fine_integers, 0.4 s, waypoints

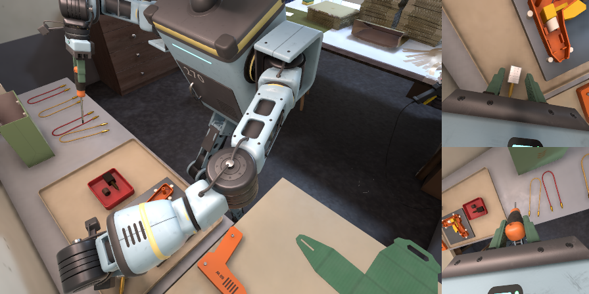R 391 -305 269, 34 7 -94, -13 -98 -12, 32. L 612 218 52, -21 -26 -94, -79 61 1, 44. Base. Camera 606 555 712, -50 -49 -71, -70 71 1
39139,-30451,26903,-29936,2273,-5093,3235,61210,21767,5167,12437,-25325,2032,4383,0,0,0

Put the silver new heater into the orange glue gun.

39118,-30429,26956,-29933,2271,-5108,83,61190,21767,3115,12360,-25355,2013,4383,-10,-6,1
